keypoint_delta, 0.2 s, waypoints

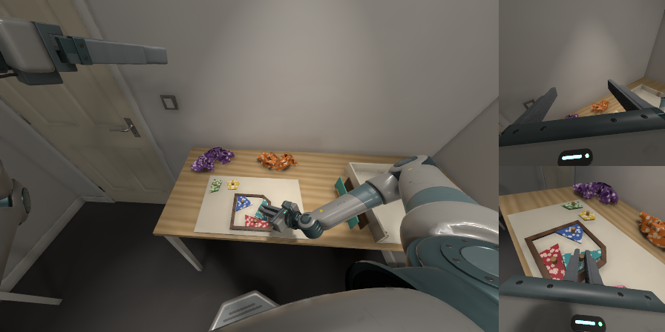R 65 715 396, -57 59 57, 71 0 71, 13. L -218 80 372, 48 24 84, 87 -2 -49, 128. Camera 1637, 0 73 69, 100 0 0

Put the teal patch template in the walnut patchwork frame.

R500506500503500503497500497 L500500500500500499500500499
